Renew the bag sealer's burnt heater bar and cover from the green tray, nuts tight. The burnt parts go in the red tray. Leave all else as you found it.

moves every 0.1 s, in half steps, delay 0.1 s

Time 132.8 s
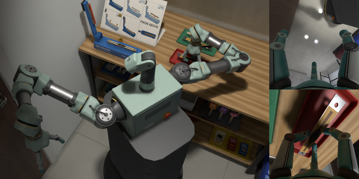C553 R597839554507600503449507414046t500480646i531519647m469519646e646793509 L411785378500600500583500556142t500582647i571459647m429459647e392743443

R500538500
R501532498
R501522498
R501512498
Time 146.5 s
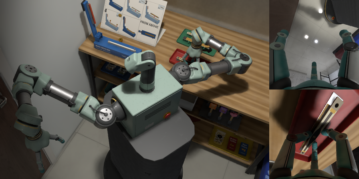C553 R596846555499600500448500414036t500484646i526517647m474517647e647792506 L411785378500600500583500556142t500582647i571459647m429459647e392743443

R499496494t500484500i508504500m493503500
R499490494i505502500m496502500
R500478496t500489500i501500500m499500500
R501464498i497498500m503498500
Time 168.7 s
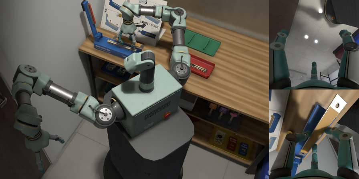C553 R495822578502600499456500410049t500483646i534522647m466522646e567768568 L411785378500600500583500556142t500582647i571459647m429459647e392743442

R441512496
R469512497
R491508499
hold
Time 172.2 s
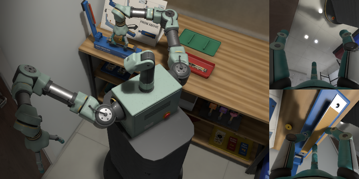C553 R487828582502600499456500410049t500483646i534522647m466522646e555771568 L411785378500600500583500556142t500582647i571459647m429459647e392743442

hold
hold
hold
R501500498
R501504498
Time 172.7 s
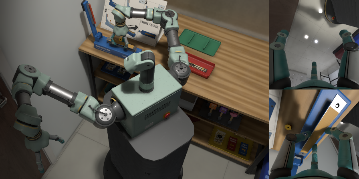C553 R487829582502600499456500410049t500483646i534522647m466522646e555772568 L411785378500600500583500556142t500582647i571459647m429459647e392743442

R501510498
R503512499
R503510499
R503506499
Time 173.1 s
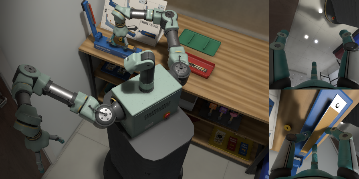C553 R487831582502600499456500410049t500483646i534522647m466522646e555773568 L411785378500600500583500556142t500582647i571459647m429459647e392743442

hold
hold
hold
Rt500500501i500498500m500498500
R503496499t500500501i500499500m500499500
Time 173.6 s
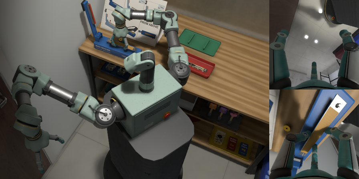C553 R487832582502600499456500410049t500483646i534522647m466522646e555773569 L411785378500600500583500556142t500582647i571459647m429459647e392743442

Rt500500499i501500500m499500500
Rt500500499i502501500m498501500
Rt500498499i503502500m497502500
R502496497t500497499i504502500m496502500
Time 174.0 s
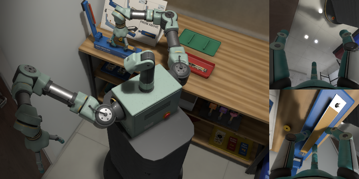C553 R487832582502600499456500410052t500480647i535523647m466523646e555773569 L411785378500600500583500556142t500582647i571459647m429459647e392743442

R500488496t500482499i508504500m491504500
R502478497t500481500i506502500m494502500
R501466498i502499499m497499500
R502458501i497497499m502497500
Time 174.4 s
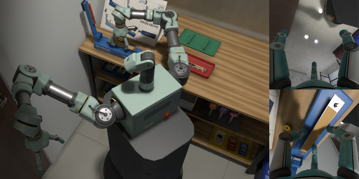C553 R487830582502600499456500410072t500466646i541526647m459526646e555772568 L411785378500600500583500556142t500582647i571459647m429459647e392743442

R503458507i495496500m504496500
R505466515i494496500m506496500
R507484535501498503500m506497500
R507504556m504498500
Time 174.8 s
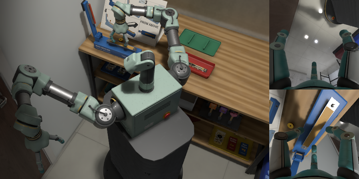C553 R487824583502600499456500410069t500460647i537522647m461522646e555768568 L411785378500600500583500556142t500582647i571459647m429459647e392743442

R501522578
R492532589
R486540590
R487544589502498501500
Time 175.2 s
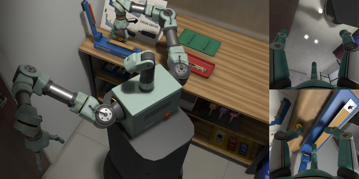C553 R487826595501600499457499410065t500460647i535520646m465520646e551769568 L411785378500600500583500556142t500582647i571459647m429459647e392743442

R494546571
R498544553
R501534529503500502500
R502524513
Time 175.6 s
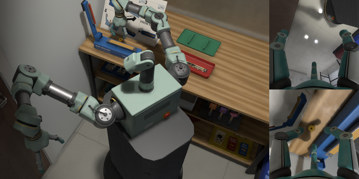C553 R484835609500600499458499409065t500460647i535520646m465520646e541774566 L411785378500600500583500556142t500582647i571459647m429459647e392743442

R501510503
hold
hold
hold
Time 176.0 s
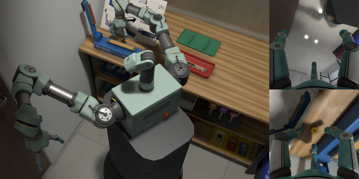C553 R484838611500600500457500410065t500460647i535520646m465520646e540777566 L411785378500600500583500556142t500582647i571459647m429459647e392743442

R504498498
R504498498
R504504498t500505500i493496500m507496500
R502512497i491495500m509495500
R503526495t500505500i496498500m504497500
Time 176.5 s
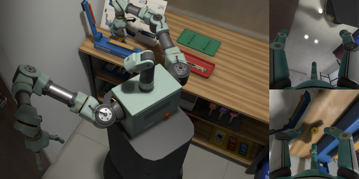C553 R484839611500600500457500410058t500462647i532519646m468519647e540777566 L411785378500600500583500556142t500582647i571459647m429459647e392743442

R503536495498500499500t500505500i496498500m504498500
R505540496t500505500
R504538498t500503499i495497499m505497499
R504528498t500502500i499499500m501499500
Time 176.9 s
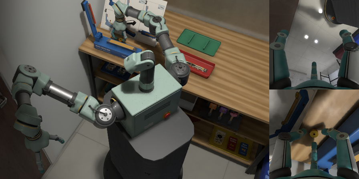C553 R484845610500600499458500409046t500469647i527516646m473516646e539780566 L411785378500600500583500556142t500582647i571459647m429459647e392743442

R502518497t500504499i496497499m505497499
R501508498t500499500i501500500m499500500
Rt500499501i501501501
Rt500499501i502501501
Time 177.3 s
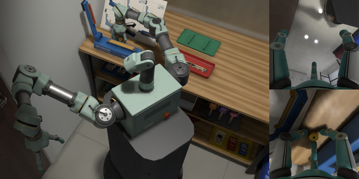C553 R484849610500600500457500409041t500470646i525514646m476514646e539783566 L411785378500600500583500556142t500582647i571459647m429459647e392743442

R504498498
hold
hold
R504498498500498500500t500505500i495497500m504498501
R503498499500496500500
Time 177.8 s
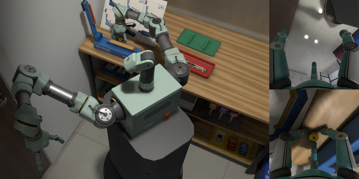C553 R484849610500600500457500409043t500470647i526515647m474515646e539783566 L411785378500600500583500556142t500582647i571459647m429459647e392743442

Rt500506500m504498500
Rt500506500i495497500m505497500
Rt500505500i495497500m505497500
Rt500505500i495497500m505497500
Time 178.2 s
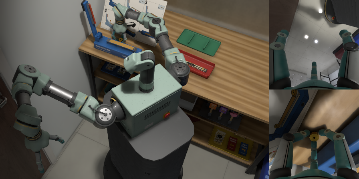C553 R484849611500600500459500409030t500478647i520511647m479512647e539783566 L411785378500600500583500556142t500582647i571459647m429459647e392743442

Rt500505500i495497500m505497500
R502496497t500501500i495497500m501499500
R502490497t500506497i492496496m508496496
R504482498502498501500t500512494i485492491m516491491
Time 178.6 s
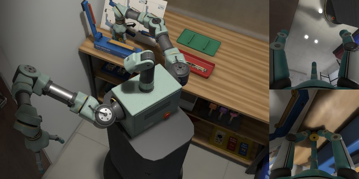C553 R484849610500600500459500409024t500480647i517509648m482510648e539783566 L411785378500600500583500556142t500582647i571459647m429459647e392743442

R504472498502486501500t500515493i482490489m519490489
R504464498500470500500
R500450496500446500500
R498436496500426500500t500514493i482489489
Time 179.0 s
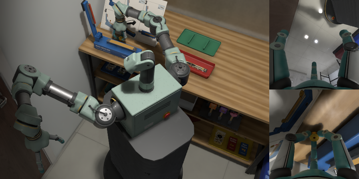C553 R485844610500600500469500405021t500482646i516509647m483509646e540780567 L411785378500600500583500556142t500582647i571459647m429459647e392743442

R494420491499406502500m518491490
R489412484499394502500t500515493i480488488m520490489
R480412476499388502500
R472416466500386500500
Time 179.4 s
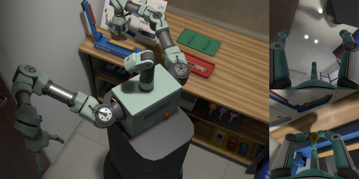C553 R483831609500600500526500404021t500482646i516509647m483509646e539772566 L411785378500600500583500556142t500582647i571459647m429459647e392743442

R463428458500386500500t500515492
R454438448500386500500
R451454439500386500500
R450464436500388500500
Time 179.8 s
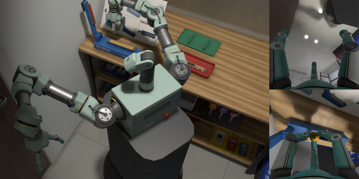C553 R475818601500600500582500443021t500483646i516509647m483509646e536762563 L411785378500600500583500556142t500582647i571459647m429459647e392743442

R457472445500402500500
R466478460499420502500
R481490477499446502500
R495502490499466502500
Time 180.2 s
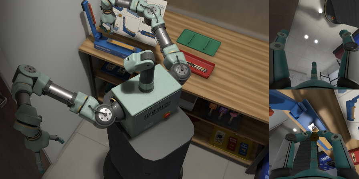C553 R467814592500600500600500502021t500483646i516509647m483509646e531757560 L411785378500600500583500556142t500582647i571459647m429459647e392743442

R502506497500484500500
hold
R504500498500498500500
hold
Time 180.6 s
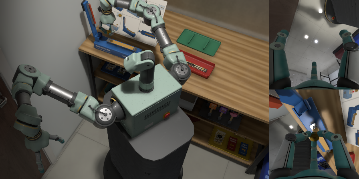C553 R467815592500600500600500509021t500483646i516509647m483509646e530758560 L411785378500600500583500556142t500582647i571459647m429459647e392743442

hold
R501512498
R499526497t500514493i480487487m520491489
R499542497502500501500
R499544497
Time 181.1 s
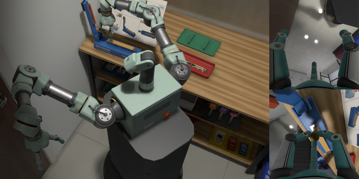C553 R466818591500600499600500510021t500483646i516509647m483509646e530759561 L411785378500600500583500556142t500582647i571459647m429459647e392743442

R502540497
R502532497
R503520499
R503514499
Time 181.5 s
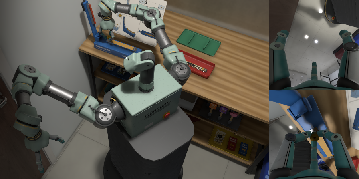C553 R466825591500600500600500510021t500483646i516509647m484510646e531763562 L411785378500600500583500556142t500582647i571459647m429459647e392743442

R504508500
R504506498
hold
hold
